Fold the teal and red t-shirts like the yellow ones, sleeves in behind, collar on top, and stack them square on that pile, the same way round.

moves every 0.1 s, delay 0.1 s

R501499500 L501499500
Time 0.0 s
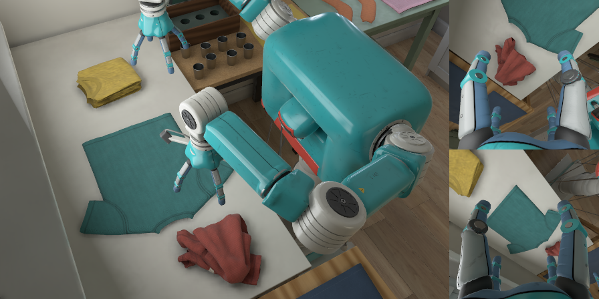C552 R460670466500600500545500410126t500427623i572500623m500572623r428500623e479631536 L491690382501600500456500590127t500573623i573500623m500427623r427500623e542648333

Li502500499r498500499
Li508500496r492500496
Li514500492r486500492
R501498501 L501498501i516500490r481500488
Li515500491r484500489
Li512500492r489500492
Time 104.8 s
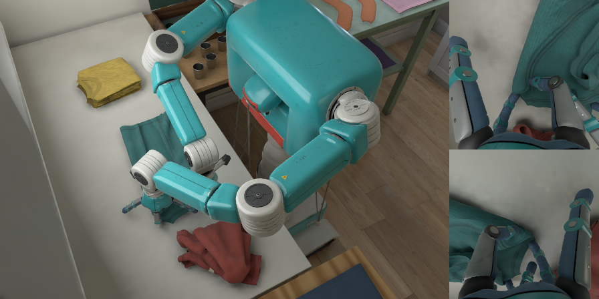C552 R488750403500600500498500400025t500481623i592500612m500519623r404500609e462670466 L457751393499600501501499600025t500518622i596500609m500481623r404500608e519682357

R500501502t500504501m500495500 L501501502t500497501m500505500
R500501502m500495500 Lt500497501m500505500
R500501503t500504501m500494500 L501502501t500496500m500505500
Rt500505500m500494500 L501502501t500496500m500505500
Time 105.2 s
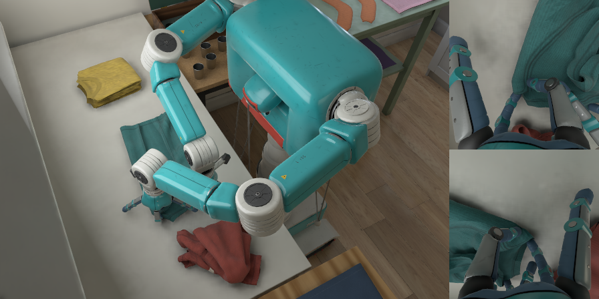C552 R488750404500600500498500400016t500485623i592500612m500515624r404500609e461670467 L457751394499600501501499600015t500514623i596500609m500486623r404500608e519682358

R500502502t500505500m500494499 L501502501t500496500m500505500
R500502502t500505500m500493499 L501502501t500496501m500506500
R500502503t500505500m500493499 L501502501t500496501m500506500
Rt500499500 L501502501t500501500m500507499
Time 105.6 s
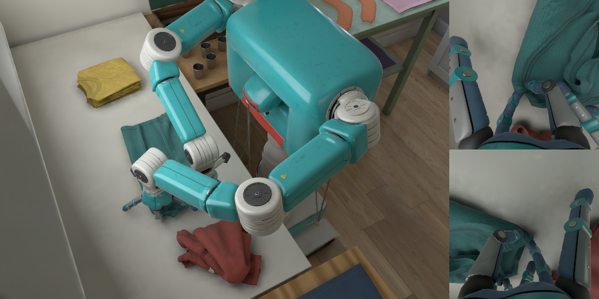C552 R488750405500600500499500400006t500491623i592500612m500510624r404500609e460669467 L457751395499600501501499600006t500509623i596500609m500490624r404500608e518682358

R500502502t500503499m500495498 Lm500509501
Rt500512493i502500498m500481488r503500502 Lm500509500
Rt500521486i499500500m500470477r505500504 Lt500500501m500509499
Rt500523483i497500502m500467471r505500504 Lt500491496i499500501m500514489r502500502
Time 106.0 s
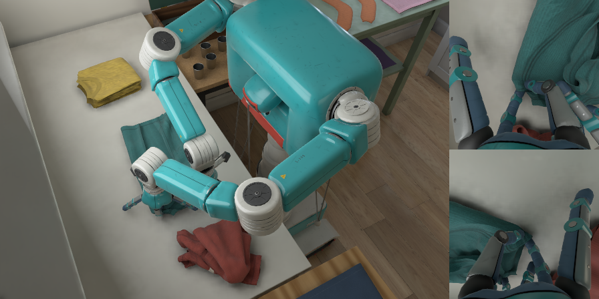C552 R488750405500600500498500400002t500493623i592500612m500508623r405500610e460669468 L457750395499600500501500600002t500511623i596500609m500496626r404500608e518682358

Rt500523483i496500503r505500504 Lt500482490i495500504m500525478r505500504
Ri497500502r505500504 Lt500475482m500535465
Rr506500504 Li495500504m500536467r505500504
Rr506500504 Lt500478484i495500504r505500504
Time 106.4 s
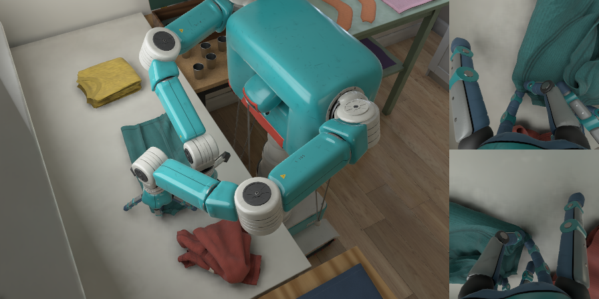C552 R488750406500600500498500400001t500493622i584500618m500507623r411500614e460669468 L457751395499600500501500600000t500508622i592500612m500495625r408500612e518682358

Ri501500499r506500504 Li495500504r505500504
Rr506500503 Li494500504r506500504
R500499501r506500503 L500499501i494500504r506500504
R500495502r506500503 L500495502i494500504r506500504
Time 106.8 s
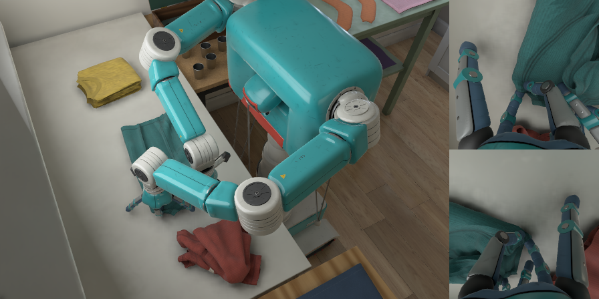C552 R488750406500600500498500400001t500493622i581500620m500507623r418500619e460669468 L457751395499600500501500600000t500508622i586500616m500495625r413500616e518682358

R499491503r505500503e498491503 L499491502i494500503r506500503
R499488504r505500502 L499487503i495500503r505500503
R499487504 L499485504r504500502
R498487503 L499486503i496500502r504500502
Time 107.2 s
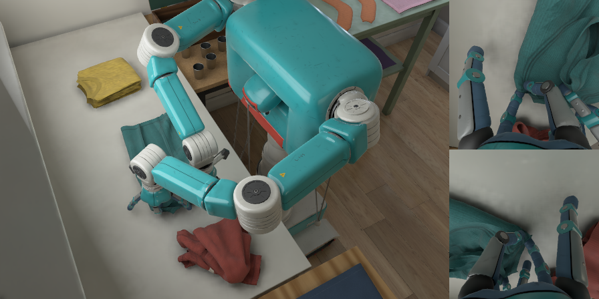C552 R488746407500600500499500400001t500493622i581500620m500507623r424500621e459666469 L457747396500600500501500600000t500508622i580500620m500495625r420500620e517679359

R498488503 L499487502i498500501
R499490503 L499489502
R500494502 L500493502i499500500r502500501
hold
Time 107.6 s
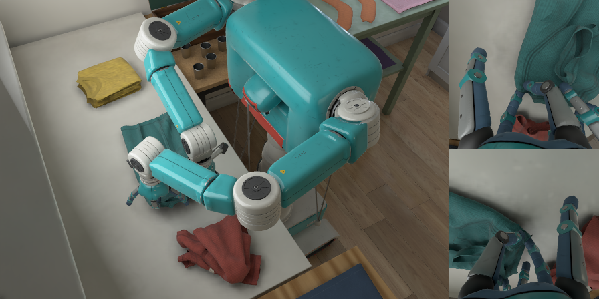C552 R487742408500600500499500400000t500493622i581500620m500507623r425500622e458663470 L456742397499600500501500600000t500508622i578500621m500495625r423500621e517677359

Li498500500
Li498500501
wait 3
Le500509500
Le500514500
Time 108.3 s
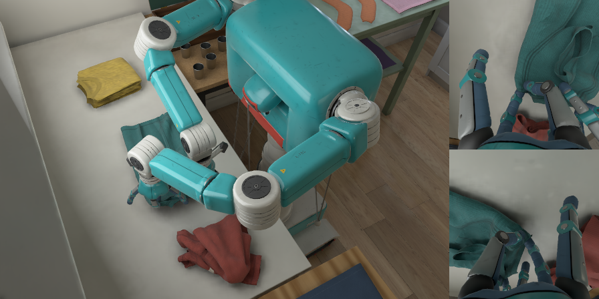C552 R487742408500600500499500400000t500493622i581500620m500507623r425500622e458663470 L456742397500600500501500600000t500508622i575500622m500495625r424500622e517679359

R500495502 L500496502499500500500e499511502
R498489506498500500500 L498491505498500500500
R496485510497500500500 L497487509498500500500
R494483513497500500500 L496484511497500500500
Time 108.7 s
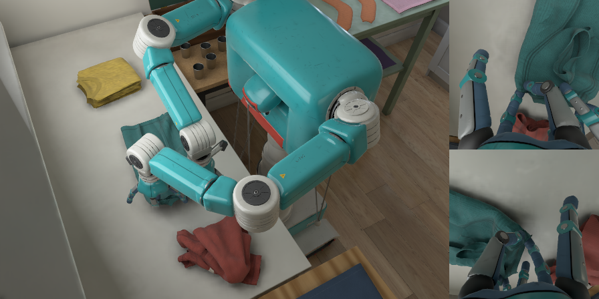C552 R486739410500600498499498400000t500493622i581500620m500507623r425500622e455660473 L455740399500600499501502600000t500508622i575500622m500495625r424500622e516680361

R494482514497500500500 L495483512497500500500
R493481516497500500500 L494483514496500500500
R492481518496500500500e488482521 L493483516496500500500
R492482520496500500500 L492484518496500500500
